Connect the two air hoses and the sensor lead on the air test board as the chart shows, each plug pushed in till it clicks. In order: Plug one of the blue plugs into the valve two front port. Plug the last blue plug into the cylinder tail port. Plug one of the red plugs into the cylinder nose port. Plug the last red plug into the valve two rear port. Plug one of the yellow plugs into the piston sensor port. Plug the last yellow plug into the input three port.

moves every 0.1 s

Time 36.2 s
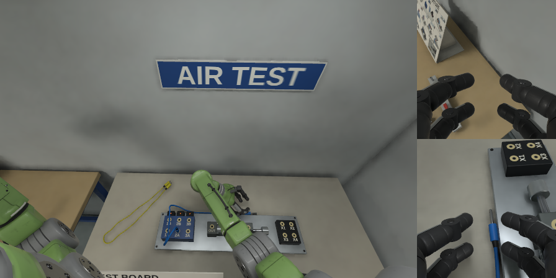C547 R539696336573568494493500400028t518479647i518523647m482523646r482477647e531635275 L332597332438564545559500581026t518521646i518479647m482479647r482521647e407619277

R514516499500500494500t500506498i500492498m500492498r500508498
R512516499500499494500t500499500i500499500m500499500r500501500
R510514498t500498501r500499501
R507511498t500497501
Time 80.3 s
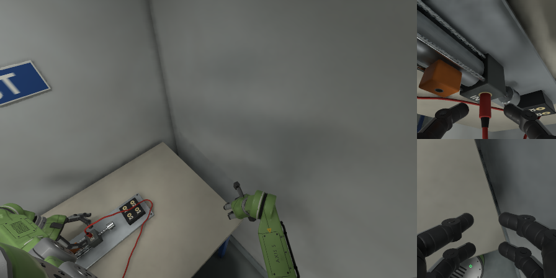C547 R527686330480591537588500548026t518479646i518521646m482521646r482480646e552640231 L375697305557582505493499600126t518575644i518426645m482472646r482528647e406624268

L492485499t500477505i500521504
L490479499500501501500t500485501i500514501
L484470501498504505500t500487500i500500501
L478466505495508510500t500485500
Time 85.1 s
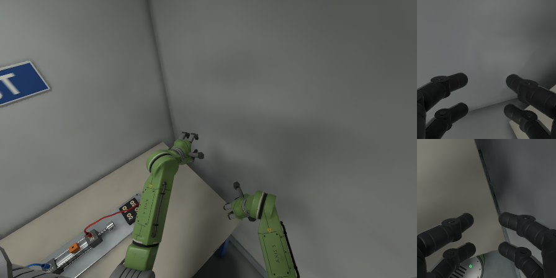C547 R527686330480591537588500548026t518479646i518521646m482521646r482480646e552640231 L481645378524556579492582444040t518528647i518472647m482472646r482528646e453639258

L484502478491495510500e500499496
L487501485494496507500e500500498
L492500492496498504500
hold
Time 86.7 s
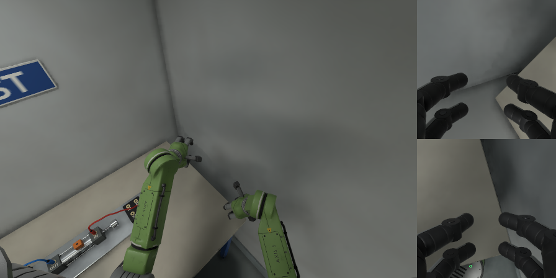C547 R526686330479590537588501548026t518479646i518521646m482521646r482480646e549640231 L475645373514564575487577437040t518528647i518472647m482472646r482528646e451638257

B497534557
B497534557
B498529549
B499519533
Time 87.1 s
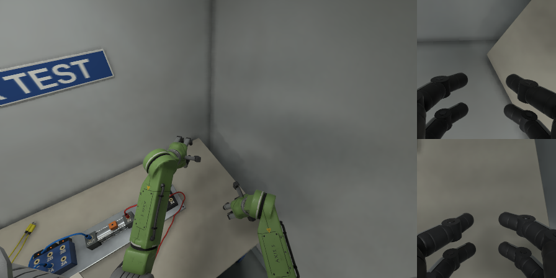C547 R528686330481591537588499548026t518479646i518521646m482521646r482480646e554640231 L477646372516564575488577437040t518528647i518472647m482472646r482528646e456638256

hold
hold
hold
hold
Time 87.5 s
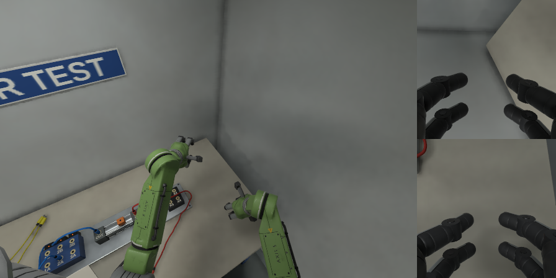C547 R527686330480590537588500548026t518479646i518521646m482521646r482480646e551640231 L476645373515564575487577437040t518528647i518472647m482472646r482528646e453638258

hold
hold
hold
hold
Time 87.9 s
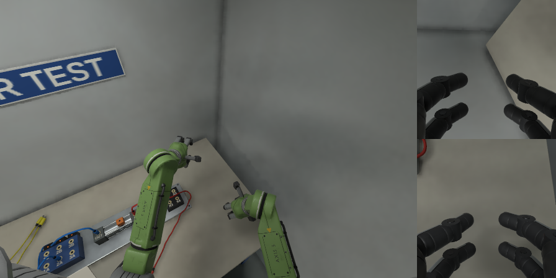C547 R527686330480591537588500548026t518479646i518521646m482521646r482480646e552640231 L476646373515564575488577437040t518528647i518472647m482472646r482528646e454638257

hold
hold
L502502500497502503500t500499500i500502500r500499500
L501507501493505507500t500495500i500506500m500504500r500496500
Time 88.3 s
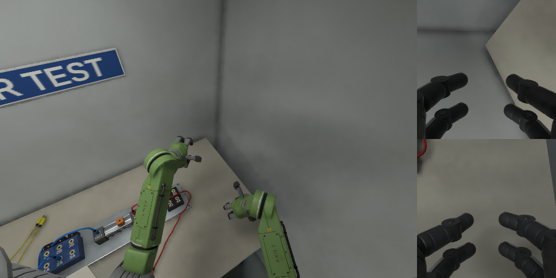C547 R527686330480590537588500548026t518479646i518521646m482521646r482480646e551640232 L476646373515565574486576436039t518528647i518472647m482472646r482528646e453638258

L501512502489509511500
L501516502485512513500t500495500i500505500m500504500r500496500
L500517499483515514500m500504500r500496500
L500518495482516514500t500497499i500505498m500504499r500496499
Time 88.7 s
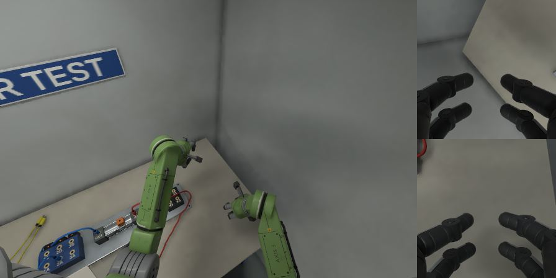C547 R527686330480591537588500548026t518479646i518521646m482521646r482480646e552640231 L477653373513581558463558427027t518522647i518478647m482476646r482523646e456634268

L499520488482517514500t500493497i500511496m500510497r500490497
L497521483482517513500t500499500i500501500m500500501r500500501
L495523477483517511500t500498500i500503500m500503500r500497500
L494522473483517510500t500504502i500494502m500497502r500503502
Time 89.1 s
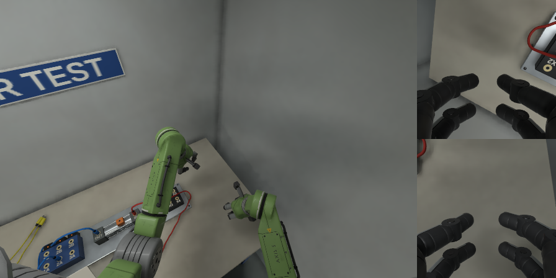C547 R527686330480591537588500548026t518479646i518521646m482521646r482480646e551640231 L475663366508594533436530429019t518518646i518484645m482481646r482519646e457631275

L493522470483518509500
L492520469483518508500
L491519466483518507500m500499500
L490517465483518506500
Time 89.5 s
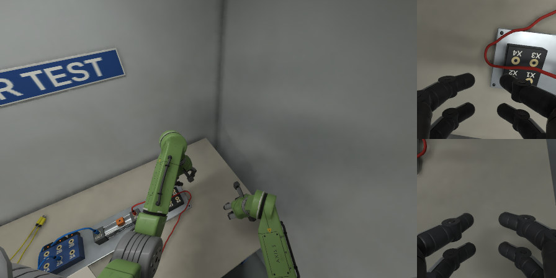C547 R527686330480591537588500548026t518479646i518521646m482521646r482480646e552640231 L472671353501600508417506444026t518521647i518479646m482479647r482520647e457630275

L490516464483518505500
L489515463483518504500
L489514461483518503500
Re500501501 L488513460483518502500e498487490
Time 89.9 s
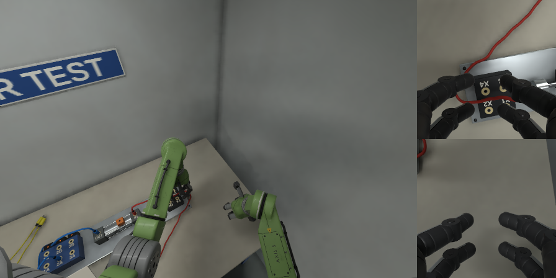C547 R527686330480591537588500548026t518479646i518521646m482521646r482480646e552640231 L467678337494599485406490469026t518521647i518479647m482479647r482520647e456628271

L487512459483518501500
L487512458484517500500
L487513457484517500500
L486513456484516499500
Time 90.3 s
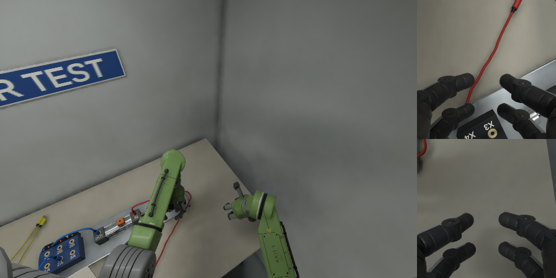C547 R527687330480591537588500548026t518479646i518521646m482521646r482480646e552641231 L462684319487593465401485497026t518521647i518479647m482479647r482520647e455625265

L486514455485516499500
L485515455485515498500
L485515454485514498500
L485515455486514497500
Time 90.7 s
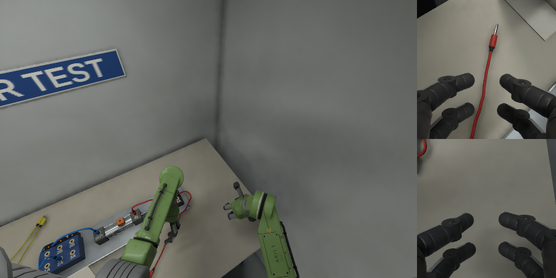C547 R527686330480591537588500548026t518479646i518521646m482521646r482480646e552641231 L455690300480584450403490522026t518521647i518479647m482479647r482520647e453623257

L487514460488512497500
L489511466489510498500
L492508476492507499500
L495505484495505499500
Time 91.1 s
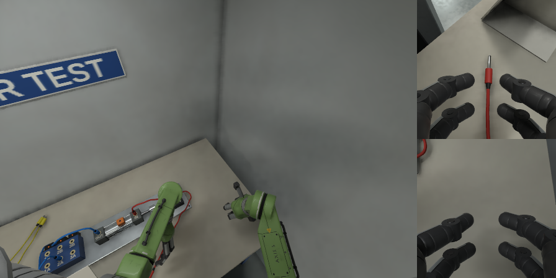C547 R527686330480591537588500548026t518479646i518521646m482521646r482480646e552641232 L451694286475577441407498537026t518521647i518479647m482479647r482520647e452623251

L498503492
L499501497
hold
hold
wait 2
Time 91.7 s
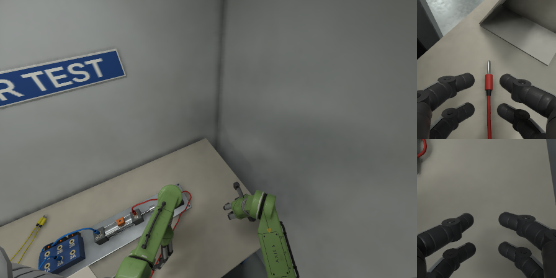C547 R527686330480591537588500548026t518479646i518521646m482521646r482480646e552641232 L450695284474576440408499539026t518521647i518479647m482479647r482520647e452623250

hold
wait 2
R500498499 L497504494497500501500
L494510490494500502500e501499507
L493513488493500503500e502499510
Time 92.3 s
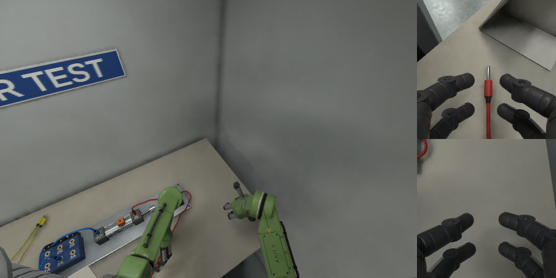C547 R527686330480591537588500548026t518479646i518521646m482521646r482480646e552641232 L448698282473571435408500539026t518521647i518479647m482479647r482520647e452624252

L494513489493501503500e502501511
L493517488491501503500e503504515
L492521487490501504500e503507519
L494519489493500503500
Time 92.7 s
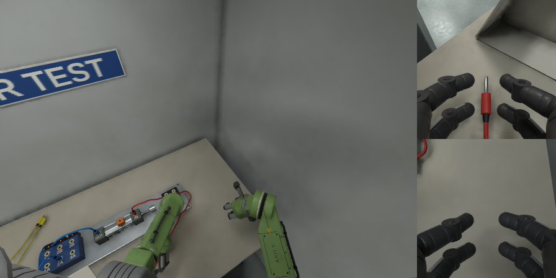C547 R527686330480590538588500548026t518479646i518521646m482521646r482480646e552641232 L445705276468560427408500540026t518521647i518479647m482479647r482520647e453624258

L496514492
L498509495
L499507497
Le500499501
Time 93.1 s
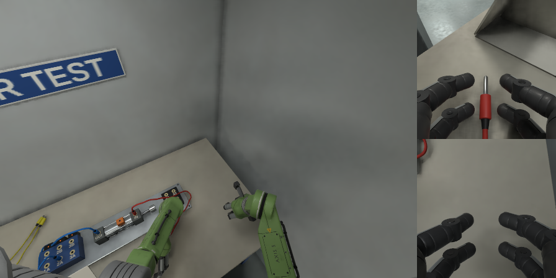C547 R527686330480591537588500548026t518479646i518521646m482521646r482480646e552641232 L444709275469560426408500539026t518521647i518479647m482479647r482520647e453627259

L500501499
L500500499
hold
Lt500497500i500503500m500503500r500497500
Lt500494500i500505500m500505500r500495500
